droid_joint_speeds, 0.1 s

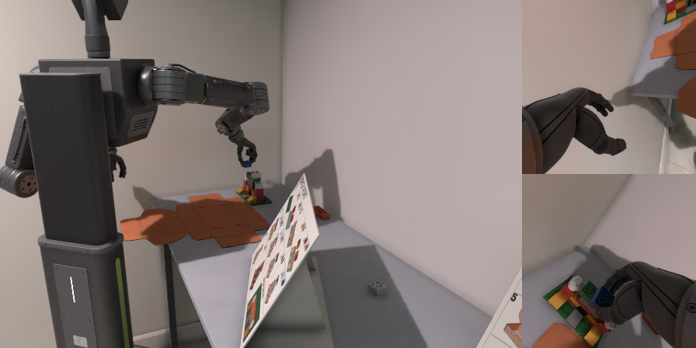R joints 80 38 -105 84 46 -73 105, 605 -252 162, 0 1 -100, 72 -69 -1, 27, tips 12 19 104, 19 58 105, 5 58 105, -8 35 47, -18 35 43. L joints -24 13 -6 140 1 -78 14, 341 199 133, 0 0 -100, -100 0 0, 49, tips 13 -8 104, 20 -70 106, 5 -70 105, -8 -34 55, -18 -33 50. Torso joints 825. Base. Camera -952 -772 570, 92 27 -27, 28 -96 0

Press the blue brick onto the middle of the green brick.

[-0.16, -0.10, 0.01, -0.26, -0.04, 0.07, 0.17, 0.85, 0.000, 0.000, 0.000, 0.000, 0.000, 0.000, 0.000, 0.000, 0.000, 0.000, 0.000, 0.000, 0.000, 0.000, 0.000, -0.01, 0.00, 0.00, 0.00, 0.00, 0.00, 0.00, 0.39, 0.000, 0.000, 0.000, 0.000, 0.000, 0.000, 0.000, 0.000, 0.000, 0.000, 0.000, 0.000, 0.000, 0.000, 0.000, 0.000, 0.000, 0.000, 0.00]
